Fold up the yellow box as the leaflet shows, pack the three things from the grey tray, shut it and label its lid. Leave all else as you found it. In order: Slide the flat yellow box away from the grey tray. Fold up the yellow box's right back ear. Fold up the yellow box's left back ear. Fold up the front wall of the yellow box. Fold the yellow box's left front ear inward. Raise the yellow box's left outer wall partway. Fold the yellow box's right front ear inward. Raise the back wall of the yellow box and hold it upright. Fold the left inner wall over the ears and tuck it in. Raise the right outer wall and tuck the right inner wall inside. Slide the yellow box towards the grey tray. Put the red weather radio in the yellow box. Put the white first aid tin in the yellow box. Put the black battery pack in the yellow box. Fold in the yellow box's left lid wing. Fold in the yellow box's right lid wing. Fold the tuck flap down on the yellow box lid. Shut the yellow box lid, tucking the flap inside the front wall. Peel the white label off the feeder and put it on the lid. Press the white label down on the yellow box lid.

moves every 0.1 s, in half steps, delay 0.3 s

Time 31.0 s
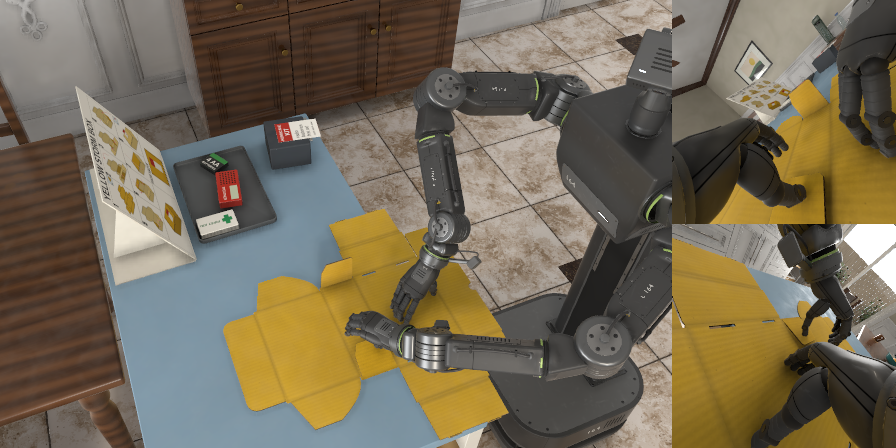C549 R544804458502600503429504429081t513489603i518589604m503590604r490590602l476588586e556722538 L514800437469592526570540441047t513490604i518430606m503430605r490430602l477428592e614758401

R502514503505496494500m501503502 L544398446505490506500t500499500
R492500509505482494500 L567416469506486508500
R479484516505466494500e498492530 L590442496506486508500t500498500
R469480522504456495500m501504501e495502542 L608476522507486509500
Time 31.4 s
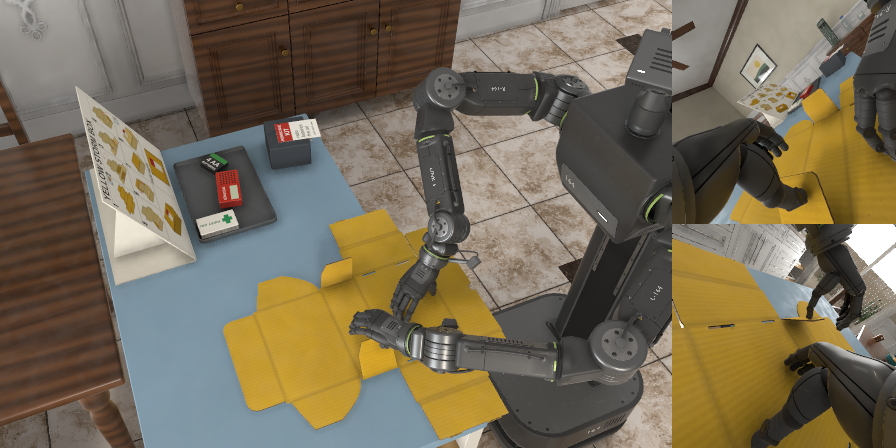C549 R543804457502600503429504429081t513489603i518589604m504589605r490590602l476588586e556721538 L516789431466590526571543444051t512493604i518430606m503430605r490430602l477428592e618754396

R466480521502454496500m500503500 L615502537509488511500t500499500
R473486518500458497500m499499499 L603516542510492510500
R478492514500466500500m499497498 L586520540508496507500
R481496512500472500500m499498499 L571522536506498505500
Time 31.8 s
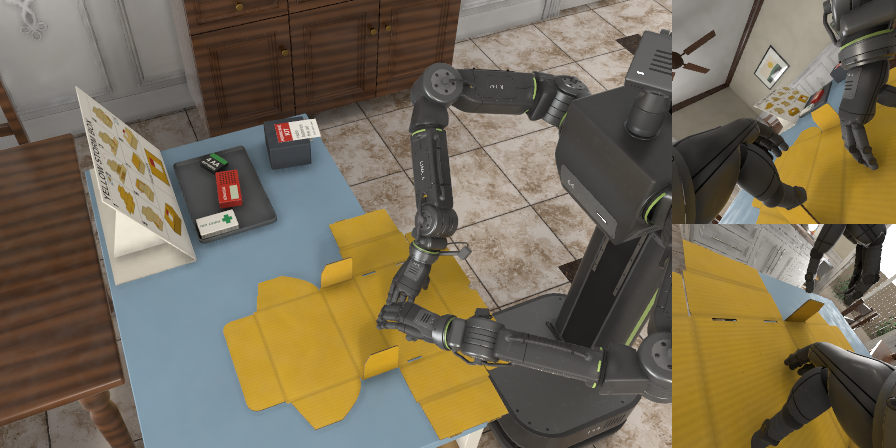C549 R540802459504600506444507418081t513489603i518589604m505592607r490590602l476588586e555721542 L530780429459587525573548452049t512492604i518430606m503430605r490430602l477428592e633745384

R483498511500474500500 L566524540506498505500
R479500512500468500500 L579530550508496507500
R474498515500460500500 L592532557506494511500
R469500519500454500500 L603534567507490512500
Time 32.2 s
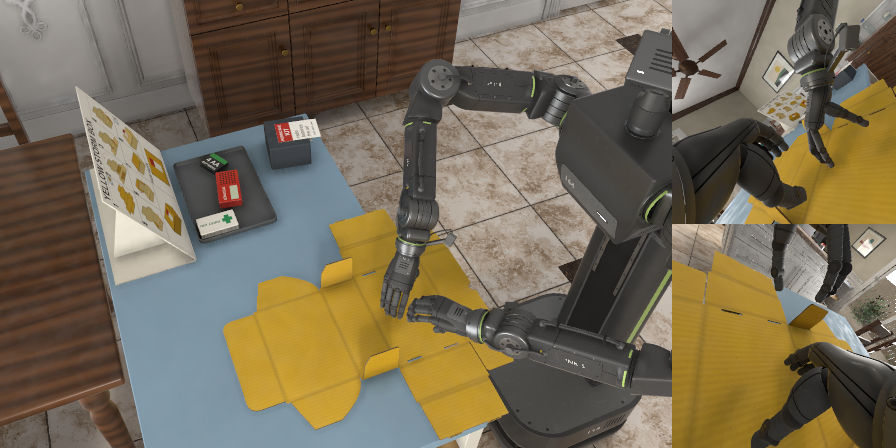C549 R536801462503600507462507408081t513489603i518589604m504590605r490590602l476588586e555722547 L544783435454584527572554456049t512492604i518430606m503430605r490430602l477428592e644741379

R467500520498450501500 L605532573505488514500
R466502519498450501500 L601530581507486512500
R468504517498452501500 L596528585505486514500
R477512513500466500500 L587536590507486512500
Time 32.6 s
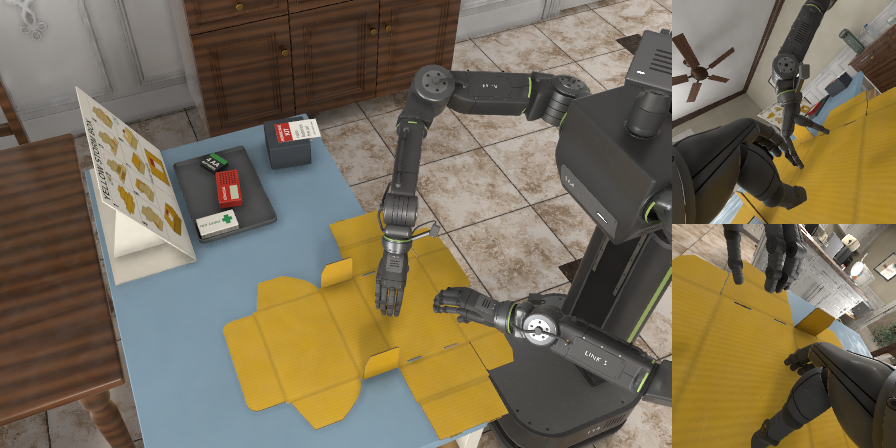C549 R531801464501600507484508402081t513489603i518589604m504590605r489590602l476588586e554728550 L559788445448580528571559462049t512492604i518430606m503430605r490430602l477428592e657760379

R489522506 L575548591505488514500
R498530504 L549570583507490512500
R501532502e501516492 L521584570506494511500
R502524503e501508494 L480566536
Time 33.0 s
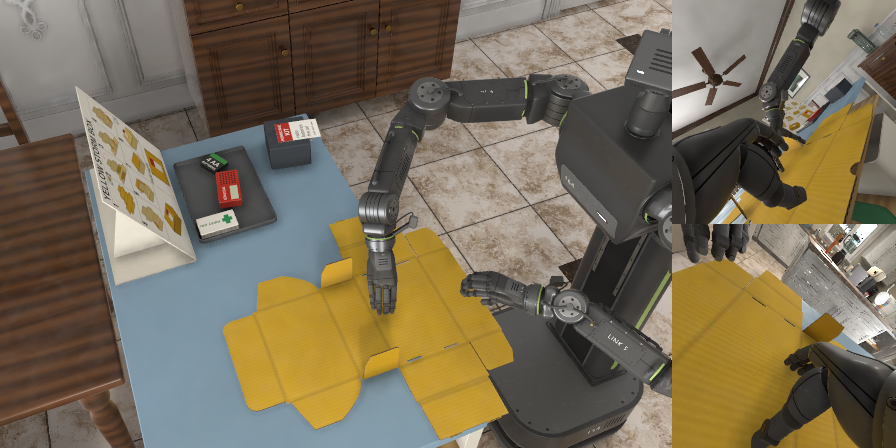C549 R526802466500600507509507401081t513489603i518589604m504590605r490590602l476588586e553737551 L575794459440575526569566470049t512492604i518430606m503430605r490430602l477428592e671779388

L451532505
L449486489
R500520500 L465454487500500500500
L477430490
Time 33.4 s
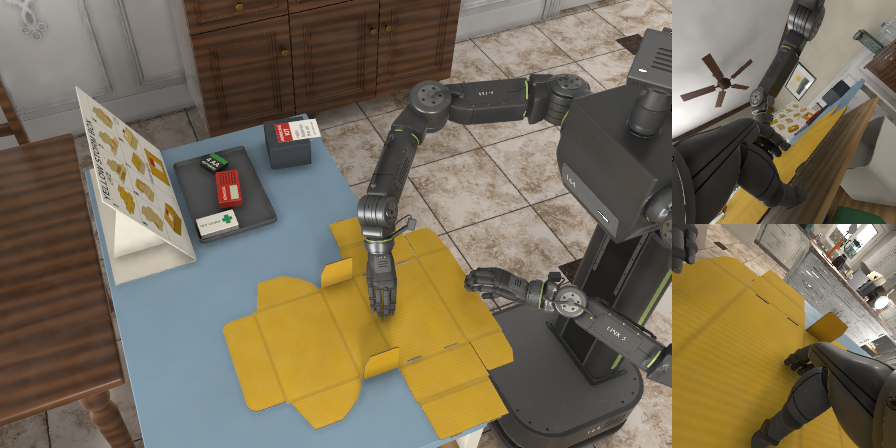C549 R526804466499600505509505401081t513489603i518589604m503590604r490590602l476588586e553740550 L577805470434571526566571474049t512491604i518430606m503430605r490430602l477428592e679796404

Rm499500502 L471420489t498496500
Rm499500503 L457420483500500503500t497494500
L440430478501500504500t496491500
Rm501499503 L428446472503500508500t495489501e434470477
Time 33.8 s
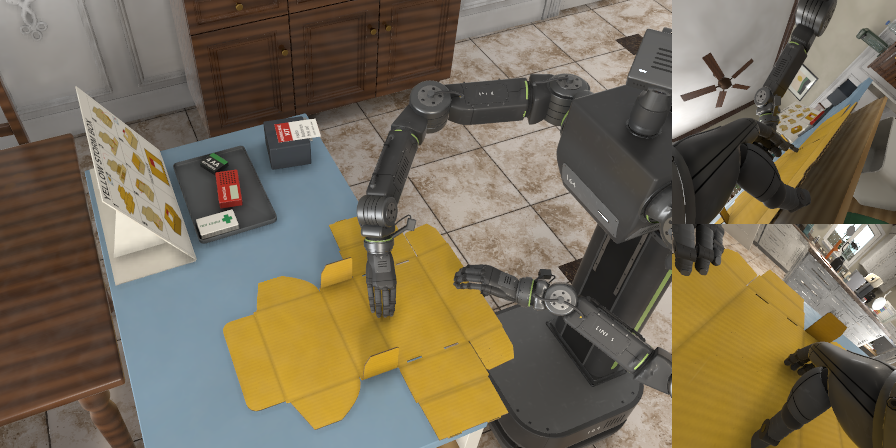C549 R526804466499600503509504400081t513489603i518589604m503590604r490590602l476588586e553740551 L571798468434571526566571474054t515496604i518430606m503430605r490430602l477428592e671795401

Rm502498503 L420462468503500510500t495488500e442476487
L420482468504500512500t495488500
L422500467505500516500t495489500
L430516471506500518500
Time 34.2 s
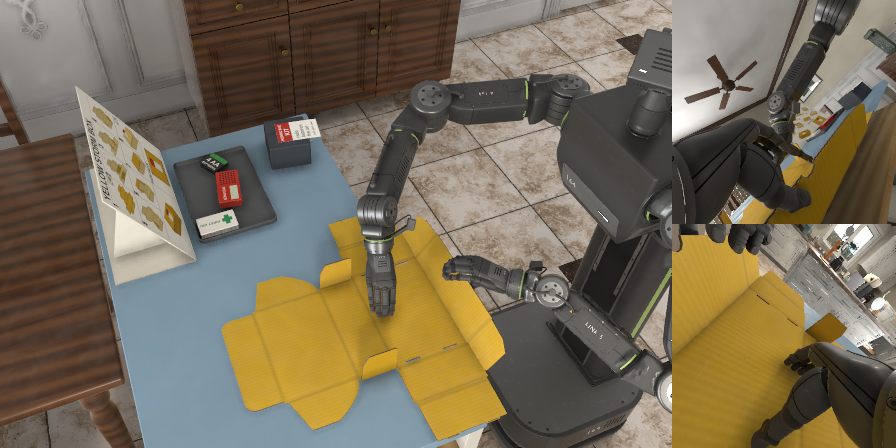C549 R525804466499600503509503400081t513489603i518589604m502591605r490590602l476588586e553740551 L562787464433569527564572475053t515496605i518430606m503430605r490430602l477428592e661790397

Rm502498502 L438530472506500518500t496491499
L449538476507500515500
Rm502497502 L461544482504500512500t496496499
L474532490503500508500t497500500
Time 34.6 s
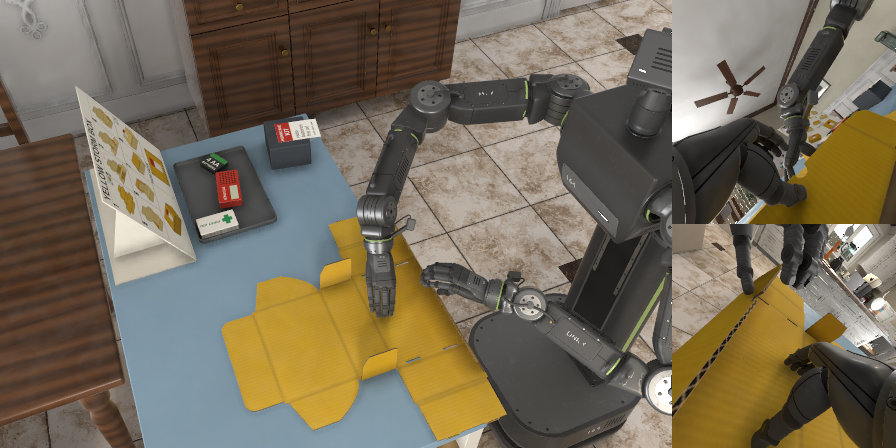C549 R525804466499600503509503400081t513489603i518589604m503591605r490590602l476588586e553740551 L549786459427562529558578477046t513489605i518430606m503430605r490430602l477428592e654789398

L482524493t495503500
Lt494507501
Rm504497502 Lt493510501
Rm505497502 L484512499t492513502
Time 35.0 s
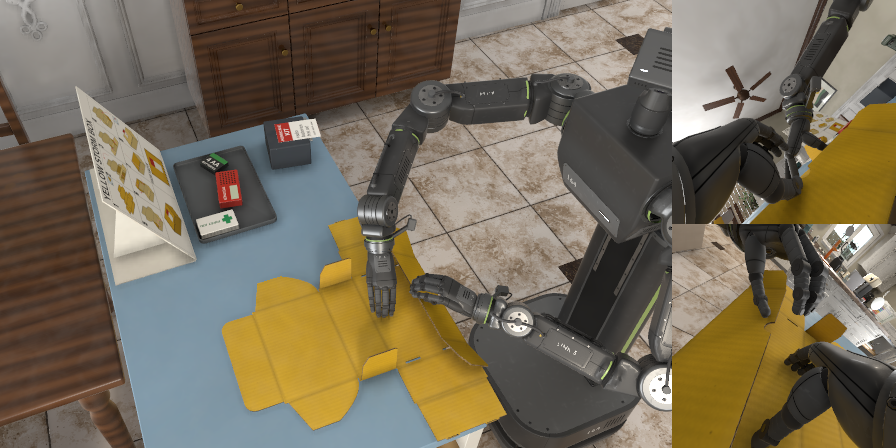C549 R526804466498600503509503400081t513489603i518589604m501590605r490590602l476588586e553740551 L544791457423556531552583479038t515480603i518430606m503430605r490430602l477428592e654794402

Rm505496502 Lt492515502
Lt491517501
Rm506496502 Lt491518500
Lt491520500
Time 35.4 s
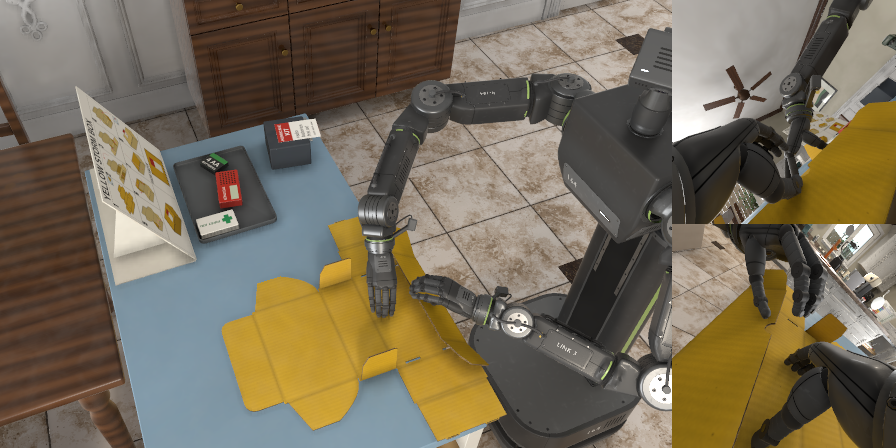C549 R526804466498600503509504400081t513489603i518589604m501591605r489590602l476588586e553740551 L544791456423556531553583479037t515480603i518430606m503430605r490430602l477428592e654794403

Rm506495502 Lt490522500
Rm506495502 Lt490523499
Rm506495502 Lt490524499
Rm506494502 Lt491525498
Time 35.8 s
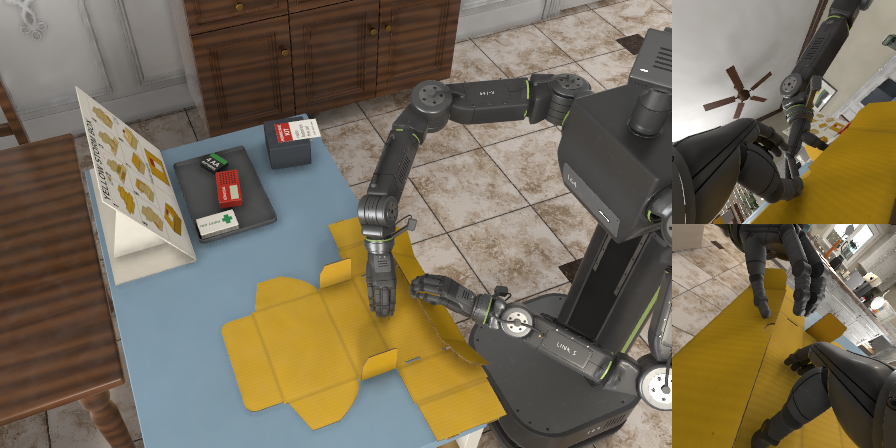C549 R525804466498600503508504400081t513489603i518589604m502591605r490590602l476588586e553740551 L544791457423556531552583479039t514482604i518430606m503430605r490430602l477428592e654794403

L492514496t491527497i500499500m500499500r500499500l500498500
L511494504498500497500t491535494i500493500m500493500r500493500l500496500
Rm506493502 L537468512497502492500t491543490i500488500m500488500r500488500l500492498
L570458519494508489500t493546485i500484499m500484500r500484500l500489496
L593462519493516488500t496533482i500487498m500486499r500489500l500491496
